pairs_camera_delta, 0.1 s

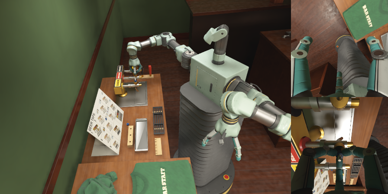R -83 -202 1758, 8 76 65, 87 26 -42, 14, tips 0 -15 132, 13 7 132, -13 7 132. L 334 199 889, 8 76 65, -100 4 8, 142, tips 0 82 147, 71 -41 147, -71 -41 147. Base. Camera 1204, -8 -76 -65

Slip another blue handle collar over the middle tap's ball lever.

R: position x=+0 y=+7 z=+6 rotation rx=+0.0 ry=-0.1 rz=+0.0 grip=-14 thumb thumb_x=+0 thumb_y=+3 thumb_z=-2 index index_x=-6 index_y=-3 index_z=-4 middle middle_x=+6 middle_y=-3 middle_z=-3 | L: position x=+0 y=+0 z=+0 rotation rx=+0.1 ry=+0.0 rz=+0.0 | base forward=+0 left=+0 turn_left=+0.0
